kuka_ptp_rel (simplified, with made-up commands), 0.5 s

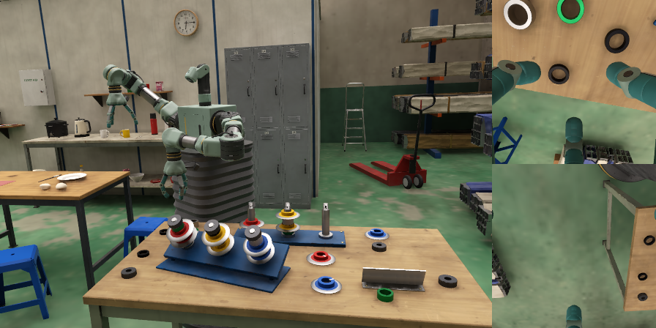R joints -28 133 56 112 -85 111 107, 372 -257 463, 0 0 -100, 0 100 0, 142, tips 0 -82 147, 71 41 147, -71 41 147. L joints 78 52 -80 131 -135 117 116, 377 224 186, 0 0 -100, 21 98 0, 66, tips 0 41 147, 36 -21 146, -36 -21 147. Torso joints 440. Base. Camera 1230 1571 647, -67 -71 -21, -72 69 -5

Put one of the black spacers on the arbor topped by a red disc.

R: PTP_REL {A1 -0.04, A2 0.03, A3 -0.01, A4 -0.05, A5 0.00, A6 -0.01, A7 -0.02}
L: PTP_REL {A1 -6.17, A2 -5.86, A3 -2.95, A4 -4.95, A5 -6.22, A6 -4.25, A7 3.00}
L: GRIP(66.7)
